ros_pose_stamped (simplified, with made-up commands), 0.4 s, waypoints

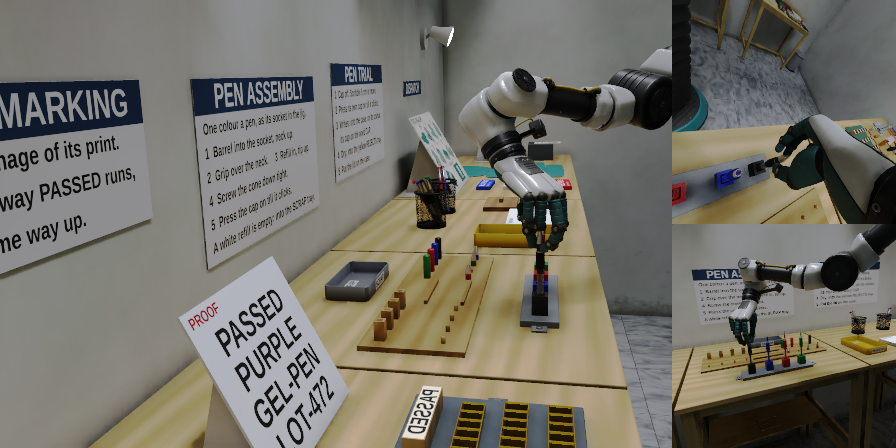R 549 -280 131, 0 0 -100, 13 99 0, 15, tips 15 32 124, 24 62 125, 6 62 125, -10 40 66, -21 39 59. Base. Camera 1478 355 394, -62 -76 -20, -77 64 -5
pose: {position: {x: 0.5489, y: -0.2802, z: 0.1314}, orientation: {x: 0.067, y: 0.998, z: 0.002, w: 0.001}}
gripper: {position: 0.0150}
thumb: {thumb_x: 0.0149, thumb_y: 0.0320, thumb_z: 0.1244}
index: {index_x: 0.0236, index_y: 0.0616, index_z: 0.1254}
middle: {middle_x: 0.0058, middle_y: 0.0624, middle_z: 0.1252}
ring: {ring_x: -0.0097, ring_y: 0.0399, ring_z: 0.0656}
little: {little_x: -0.0215, little_y: 0.0394, little_z: 0.0592}
base: {forward: 0.0000, left: 0.0000, turn_left: 0.000}

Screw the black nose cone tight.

pose: {position: {x: 0.5491, y: -0.2815, z: 0.1316}, orientation: {x: 0.076, y: 0.997, z: 0.002, w: 0.000}}
gripper: {position: 0.0126}
thumb: {thumb_x: 0.0149, thumb_y: 0.0340, thumb_z: 0.1243}
index: {index_x: 0.0236, index_y: 0.0596, index_z: 0.1254}
middle: {middle_x: 0.0068, middle_y: 0.0604, middle_z: 0.1252}
ring: {ring_x: -0.0097, ring_y: 0.0400, ring_z: 0.0657}
little: {little_x: -0.0213, little_y: 0.0395, little_z: 0.0592}
